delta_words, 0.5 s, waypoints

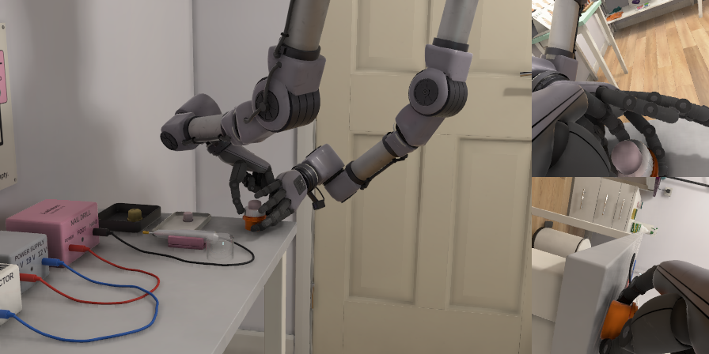R -26 438 1466, -90 41 -14, 14 -4 -99, 68, tips 20 36 125, 24 86 126, 5 153 102, -20 145 97, -43 116 92. L -22 411 1458, 5 98 -21, -97 0 -24, 27, tips 13 -17 124, 23 -73 125, 5 -45 62, -12 -43 55, -28 -40 51. Base. Camera 455, 0 23 97, 100 0 0

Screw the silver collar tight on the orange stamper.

R down 3 tipaway 1 tipright 1 close 15t502519494i498481498m500499501r500500500l500501499 L left 3 down 1 near 1 ccw 47 open 5t501503500i500495500m500501506r500502505l500501503 B500500500
